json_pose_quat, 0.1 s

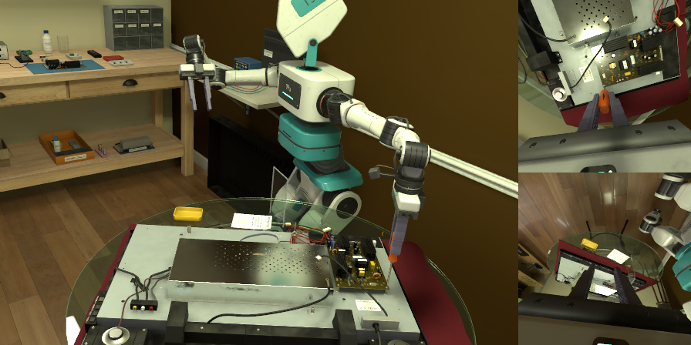R 479 -44 338, 0 58 -81, -100 -1 0, 46. L 181 810 213, 0 1 -100, -48 -88 -1, 23. Base. Camera 923 1664 888, -34 -84 -42, -94 35 6
{"right": {"position": [0.479, -0.044, 0.338], "rotation": [0.215, -0.676, 0.671, 0.216], "gripper": 0.046}, "left": {"position": [0.181, 0.810, 0.213], "rotation": [0.003, -0.969, 0.247, 0.000], "gripper": 0.023}, "base": [0.000, 0.000, 0.000]}

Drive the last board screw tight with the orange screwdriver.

{"right": {"position": [0.480, -0.042, 0.337], "rotation": [0.214, -0.676, 0.672, 0.215]}, "left": {"position": [0.182, 0.811, 0.204], "rotation": [-0.002, -0.879, 0.478, 0.002], "gripper": 0.000}}
